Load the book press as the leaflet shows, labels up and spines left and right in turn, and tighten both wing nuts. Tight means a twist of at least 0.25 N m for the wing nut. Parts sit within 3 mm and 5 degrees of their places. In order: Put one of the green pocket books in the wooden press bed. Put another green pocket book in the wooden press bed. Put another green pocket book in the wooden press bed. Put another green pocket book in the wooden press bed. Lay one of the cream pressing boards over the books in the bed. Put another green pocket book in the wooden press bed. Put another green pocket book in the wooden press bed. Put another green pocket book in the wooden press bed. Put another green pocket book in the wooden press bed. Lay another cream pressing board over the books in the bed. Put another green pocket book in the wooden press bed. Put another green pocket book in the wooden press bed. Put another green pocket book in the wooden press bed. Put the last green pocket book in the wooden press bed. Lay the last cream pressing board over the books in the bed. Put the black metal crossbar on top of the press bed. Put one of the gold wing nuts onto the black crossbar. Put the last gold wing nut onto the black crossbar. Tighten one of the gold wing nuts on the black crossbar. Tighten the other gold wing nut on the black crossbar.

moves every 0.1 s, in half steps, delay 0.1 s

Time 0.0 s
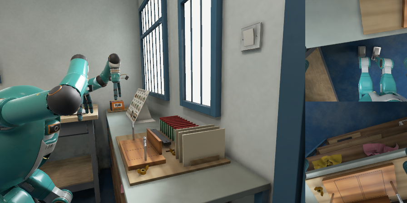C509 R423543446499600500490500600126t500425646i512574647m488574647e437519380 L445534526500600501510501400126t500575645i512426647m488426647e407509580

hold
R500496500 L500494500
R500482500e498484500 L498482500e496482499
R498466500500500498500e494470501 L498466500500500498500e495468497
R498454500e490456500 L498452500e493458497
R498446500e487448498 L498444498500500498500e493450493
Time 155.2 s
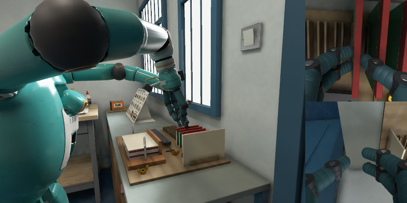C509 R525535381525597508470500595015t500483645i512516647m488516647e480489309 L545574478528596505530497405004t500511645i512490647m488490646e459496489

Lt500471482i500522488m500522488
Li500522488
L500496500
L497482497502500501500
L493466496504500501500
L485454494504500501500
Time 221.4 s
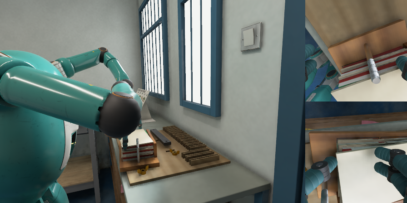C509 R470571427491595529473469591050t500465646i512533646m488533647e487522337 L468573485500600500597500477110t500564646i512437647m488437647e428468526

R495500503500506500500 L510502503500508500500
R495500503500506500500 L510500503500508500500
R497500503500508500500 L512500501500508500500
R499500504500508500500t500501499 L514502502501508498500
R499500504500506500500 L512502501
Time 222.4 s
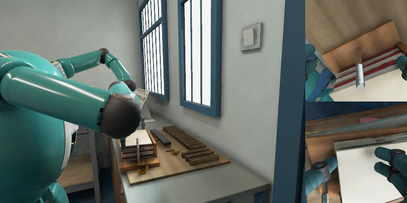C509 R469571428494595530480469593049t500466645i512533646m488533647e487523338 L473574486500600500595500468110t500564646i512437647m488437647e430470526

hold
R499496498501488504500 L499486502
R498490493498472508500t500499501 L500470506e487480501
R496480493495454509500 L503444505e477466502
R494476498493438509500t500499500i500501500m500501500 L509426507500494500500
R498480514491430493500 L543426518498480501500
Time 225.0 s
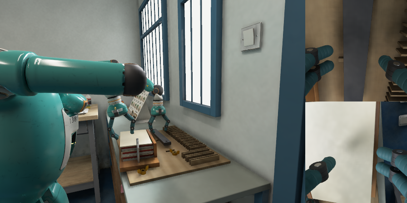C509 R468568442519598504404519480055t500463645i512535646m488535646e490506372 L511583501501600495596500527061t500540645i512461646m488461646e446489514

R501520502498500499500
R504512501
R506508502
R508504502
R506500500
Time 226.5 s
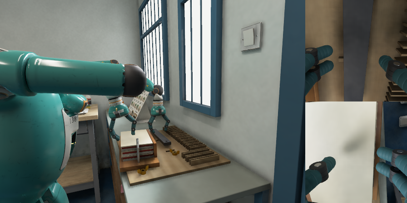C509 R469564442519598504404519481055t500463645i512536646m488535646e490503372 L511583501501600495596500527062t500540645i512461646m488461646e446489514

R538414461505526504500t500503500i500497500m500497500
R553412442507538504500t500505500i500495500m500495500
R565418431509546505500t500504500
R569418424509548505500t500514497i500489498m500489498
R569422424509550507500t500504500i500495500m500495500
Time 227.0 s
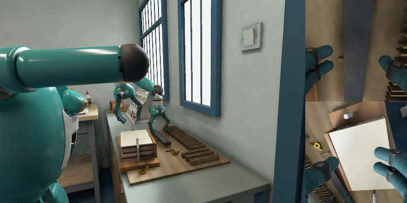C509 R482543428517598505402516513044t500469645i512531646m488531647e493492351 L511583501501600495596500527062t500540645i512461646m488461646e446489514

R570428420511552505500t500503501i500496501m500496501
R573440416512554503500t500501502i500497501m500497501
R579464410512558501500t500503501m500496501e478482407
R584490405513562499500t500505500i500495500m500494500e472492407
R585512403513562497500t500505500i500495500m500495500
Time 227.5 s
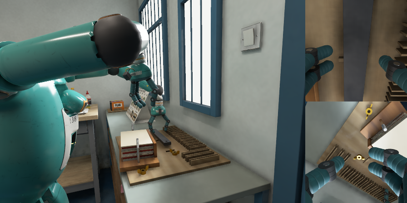C509 R505528402517598508426508567028t500477646i512523646m488522647e487486325 L511583501501600495596500527062t500540645i512461646m488461646e446489514

R582524406514562495500t500505500i500495500m500495500
R573528416511556497500i500495500
R561522428509546496500t500507498i500495499m500494498
R545516448507534496500t500502500i500497500m500498500
R530512467505522497500t500506498i500496499m500494498
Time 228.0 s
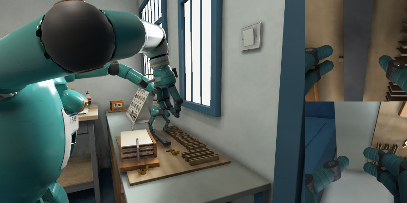C509 R522533382523597508463501593015t500484645i512517646m488516646e480490309 L511583501501600495596500527062t500540645i512461646m488461646e446489514

R515506483501510498500t500498501i500500501m500501501
R504502495
hold
R500500500500500500500m500501500
R500500500 L500502500
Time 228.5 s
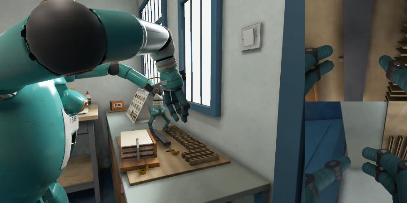C509 R525534379525597508470500595016t500483646i512516647m488516647e479490308 L511583501501600495596500527062t500540645i512461646m488461646e446489514

L499516502500498500500t500494500i500505500m500505500
L496532505t500497500i500503500m500503500
L496536505t500491499i500507500m500507500
L499530502t500501500i500501500m500501500
L501516498t500501500
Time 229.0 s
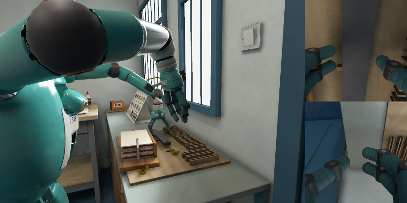C509 R525534379525597508470500595016t500483646i512516647m488516647e479490308 L510590502501600495596500527051t500534645i512466646m488466646e447493514

Lt500497501i500504500m500504500
hold
L499500502
Lt500495500i500505500m500505500
Lt500495500i500505500m500505500
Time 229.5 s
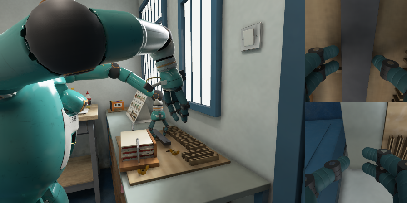C509 R525534379525597508470500595016t500483646i512516647m488516647e479490308 L510591502501600495596500527044t500531646i512470646m488470646e447494514

Lt500495500m500505500
Lt500495500i500505500m500505500
Lt500500499i500505500m500500501
Lt500488496i500508498m500508498
Lt500477491i500516495m500517495
Lt500468486i500523492m500524491
hold
Li500523492m500524492
hold
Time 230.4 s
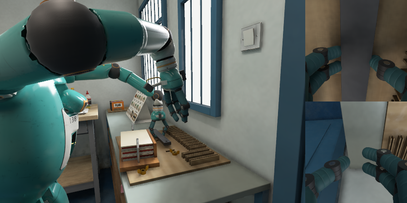C509 R525534379525597508470500595016t500483646i512516647m488516647e479490308 L510591502501600495596500527034t500525645i512475646m488475646e447494514

L500496500
L500478500
L499452498
L497422489
L489400480
L487388473499502502500
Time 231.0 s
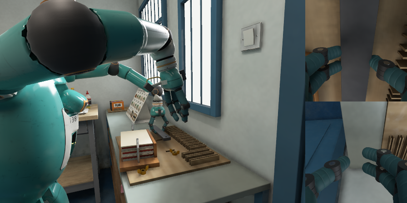C509 R525534379525597508470500595016t500483646i512516647m488516647e479490308 L509579500501600495596500527034t500525645i512475646m488475647e444483516

L482390468e479422500
L471404448502502501500
L458424426502504501500
L447452406502504501500
L438480396503504503500
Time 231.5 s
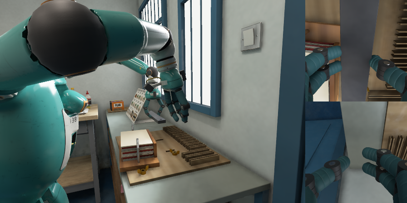C509 R525534379525597508470500595016t500483646i512516647m488516647e479490308 L499554483501600497597500525034t500525645i512475646m488475647e438464514

L437498391503504503500
L438502394502504501500
L441506399502504501500
L448508411502504501500e521478448
L464516436499504502500e520490458
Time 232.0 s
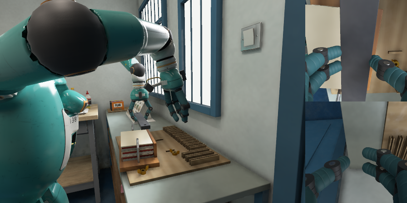C509 R525534379525597508470500595016t500483646i512516647m488516647e479490308 L484555458500600500598500522034t500525645i512475646m488475647e442456502

L480520466
L493514488
hold
hold
hold
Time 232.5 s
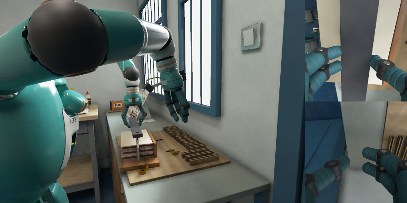C509 R525534379525597508470500595016t500483646i512516647m488516647e479490308 L480559451500600500598500520034t500525645i512475646m488475647e444456499

L500498500
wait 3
L498500501
L497504503499500502500t500471488i500524491m500525491
L499506504
L499506504
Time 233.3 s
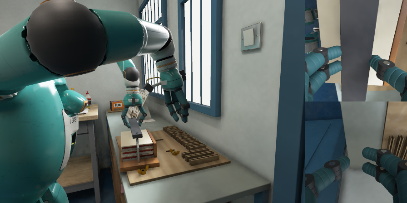C509 R525534379525597508470500595016t500483646i512516647m488516647e479490308 L480560452499600499598501521034t500525645i512475646m488475647e445457500

hold
hold
L500502500
L500510500
L500516500499500502500
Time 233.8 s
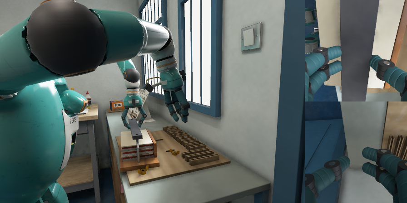C509 R525534379525597508470500595016t500483646i512516647m488516647e479490308 L480561452499600499598501520034t500525645i512475646m488475647e445458500

L500518500
L500524500
L500528500
L498528499
L500524500t500478492i500518494m500519493
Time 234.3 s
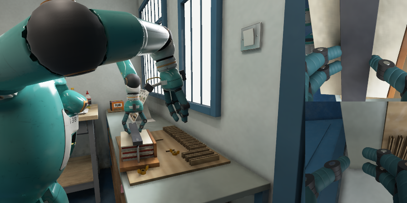C509 R525534379525597508470500595016t500483646i512516647m488516647e479490308 L480569452498600499598502520034t500525645i512475646m488475647e448463499

L500512500t500492498i500506498m500507498
Lt500501500i500499500m500499500
Lt500502500i500498500m500498500
L500502500t500503500i500497500m500497500
Lt500504500i500496500m500496500
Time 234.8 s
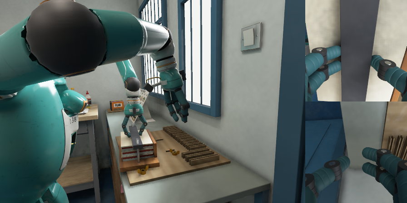C509 R525534379525597508470500595016t500483646i512516647m488516647e479490308 L480571452498600499598502520038t500528645i512473646m488472647e449464498

Lt500513500i500489500m500489500
Lt500511500
hold
hold
hold
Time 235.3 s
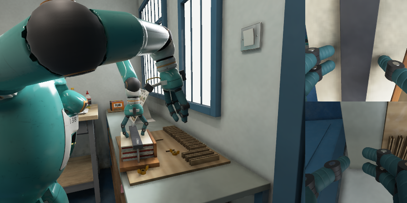C509 R525534379525597508470500595016t500483646i512516647m488516647e479490308 L480571452498600499598502520061t500540645i512462646m488462647e449464498

hold
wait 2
L500480500
L502458501
L511436499501496498500
L526426497500488500500
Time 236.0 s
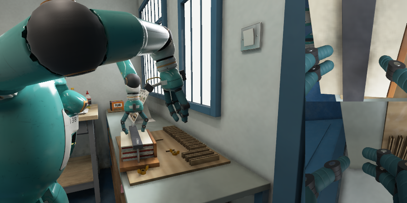C509 R525534379525597508470500595016t500483646i512516647m488516647e479490308 L481563452499600499598502522061t500540645i512461646m488461647e446459500

L564442493500470500500
L601468488500452500500
L618496487502444501500t500494500i500504500m500504500
L622516488502444499500t500497500i500503500m500503500
L613538488501448498500t500495500i500505500m500505500
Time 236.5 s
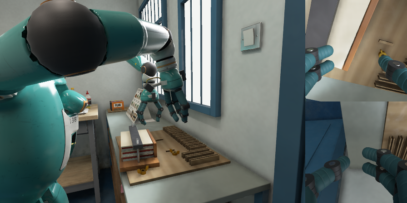C509 R525534379525597508470500595016t500483646i512516647m488516647e479490308 L507556449499600500580501560056t500537645i512463646m488463647e453465489

L603556489501452498500t500495500i500505500m500505500
L583574492502460499500i500505500m500505500
L562586494502470499500t500496500i500505500m500505500
L534590497501482496500t500499500i500501500m500501500
L512584501t500491499i500507499m500507499
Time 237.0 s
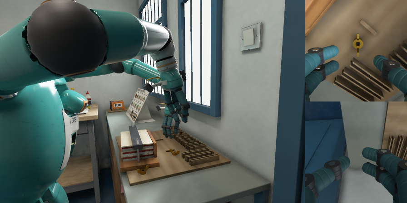C509 R525534379525597508470500595016t500483646i512516647m488516647e479490308 L527575447499600500557501582045t500532645i512469647m488469647e462491473

L503566503t500498500i500502500m500503500
L500546500500500500500t500492499i500507499m500507499
L500524500t500502501i500500501m500499501
L501510498m500499500
hold
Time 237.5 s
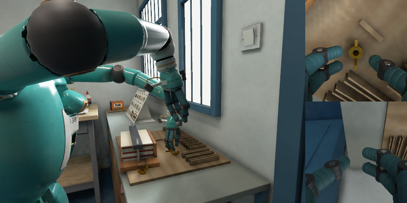C509 R525534379525597508470500595016t500483646i512516647m488516647e479490308 L527586447500600500556500583038t500528645i512473647m488473647e462499470

Li500499500
hold
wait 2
L501516502500498500500t500496500i500504500m500503500
L503530503500494500500t500495500i500505500m500505500
L502534501t500495500i500505500
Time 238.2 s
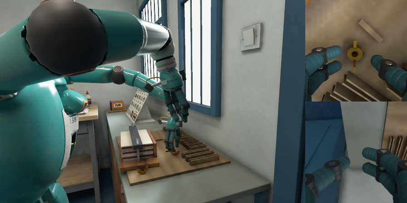C509 R525534379525597508470500595016t500483646i512516647m488516647e479490308 L527590447500600500555500584035t500526646i512475647m488474646e462503469

L502526501t500495500i500505500m500505500
L500514500t500498500i500502500m500501500
Lt500494498i500505499m500504499
L500500500t500495500i500505500m500504500
Li500505500
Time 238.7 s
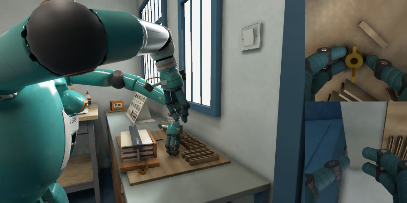C509 R525534379525597508470500595016t500483646i512516647m488516647e479490308 L528593447500600500554500584022t500520645i512481646m488480646e462506468

Lt500497501i500504501m500503501
Lt500496500i500505500m500504500
Lt500495500i500502500m500505500
Lt500499500m500501500
Lt500495498i500505498m500504499
Lt500490496i500509497m500508497
L500500500t500486494i500512496m500510496
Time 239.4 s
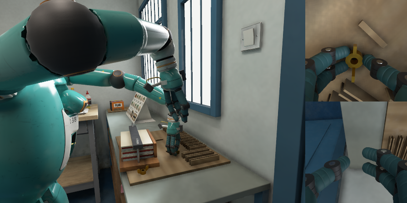C509 R525534379525597508470500595016t500483646i512516647m488516647e479490308 L528593447500600500554500584016t500517646i512484647m488483647e462506468

L500498500m500510496
Lm500510496
L502496501t500489496i500508497m500509497
L500480500t500491497i500506498m500508498
L498460499500506500500
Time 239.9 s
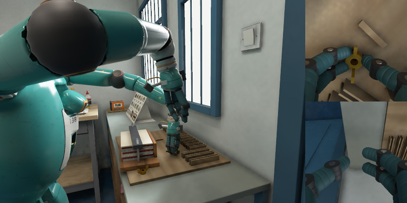C509 R525534379525597508470500595016t500483646i512516647m488516647e479490308 L528592447500600500554500584014t500516645i512486647m488483646e462504468

L493434504501518498500
L487414509500530500500m500508497e497414534
L482398514500540500500t500490496e490408537
L474394518500548500500t500489495i500507497m500509496
L455406529500554500500t500490496i500506498m500508497
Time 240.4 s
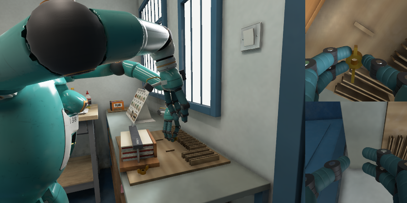C509 R525534379525597508470500595016t500483646i512516647m488516647e479490308 L524570450501600500574499567014t500516645i512486647m488483647e460482479

R497502503t500496500i500504500m500504500 L434428542499556502500t500489496i500507498m500509497
R484500512499496504500t500488500i500512500m500512500 L421450555499554502500t500491496
R468498526498492508500 L410472562502552501500t500489496i500508497m500510497
R448496544495486511500 L403484566502552501500t500488495m500511496
R430498557494480513500 L403490566499554502500i500509496
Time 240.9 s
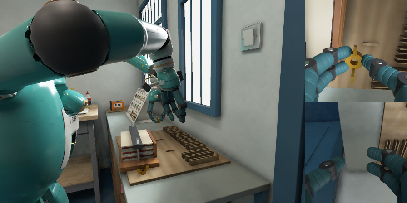C509 R520534383521598507466500594036t500473646i512526647m488525647e481490312 L504556463501600501597499522014t500515645i512486647m488483647e446463503

R417510568493478517500e527498551 L403498566499558502500
R409528574491476518500 L405506565502560501500e430484572
R414548570491476518500 L413510559502556501500e433488560
R423564562492478514500 L426510550501548502500
R444584545493486510500 L452520532501532502500
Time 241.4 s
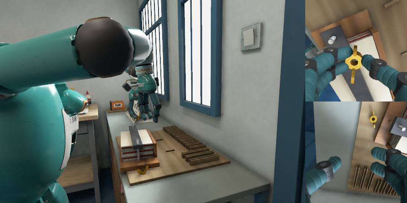C509 R497542401504600502446500584040t500471646i512528647m488528647e489495328 L478556480501600500595499469013t500515645i512487646m488483646e428460522

R467588528496492507500 L477522516499518502500t500489496i500505499m500510497
R485588510499496504500 L492516506t500491497i500504499m500509497
R496580501
R498562499
R500544500
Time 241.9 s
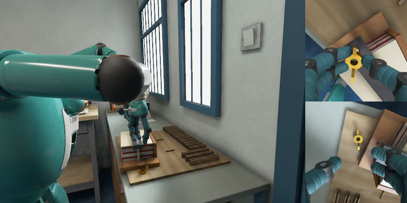C509 R490566407500600499441500581040t500471646i512528647m488528647e490507332 L473560484500600500591500458013t500515645i512487646m488483647e426462525

R500522500
hold
Rm500503501
hold
Rm500504501
hold
R501500498500496500500t500499500i500501499m500506500
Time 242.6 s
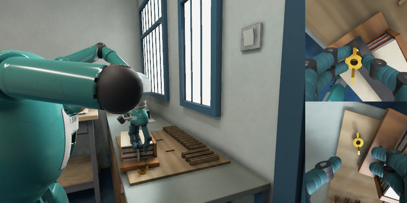C509 R490569406500600500442500581039t500471646i512528647m488526647e489509332 L473560484500600500591500458013t500515645i512487646m488483647e426462525

R505500483499482502500m500507500
R509498469501466502500t500497500i500503500m500509500
R500500471503442505500t500497500m500504500
R486504482502422507500t500496500i500504500m500502500
R478510490502410507500t500495500i500504500m500501500
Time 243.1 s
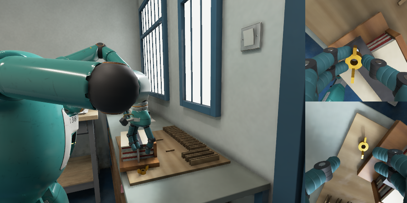C509 R490569401497600502418497556046t500468646i512531647m488534647e488508325 L473560484500600500591500458013t500515645i512487646m488483647e426462525

R474512497502404507500i500504500m500502500
R468516510500402508500t500493500i500507500m500506500
R464524519498408508500t500496500i500504500m500503500
R472550519498436506500t500495500i500505500m500505500
R483574516499468504500
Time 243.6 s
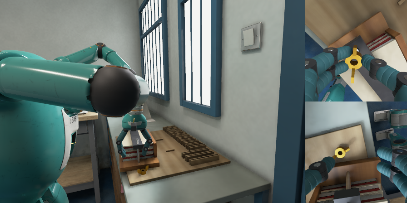C509 R482574403491600497404490474059t500461646i512537647m488537647e488512331 L473560484500600500591500458013t500515645i512487646m488483647e426462525

R493570509499488502500
R499554504m500501500
R499536502
R498526499
R500514500
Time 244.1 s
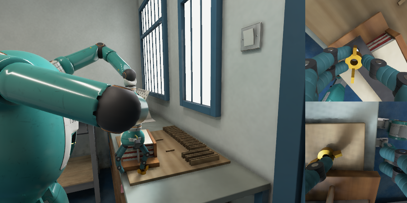C509 R481589405490599496407489466063t500460645i512539647m488540647e487519333 L473560484500600500591500458013t500515645i512487646m488483647e426462525

R499510498500500500500
R501508490
R503508482
R506508477t500498501
R506506477 L501498498
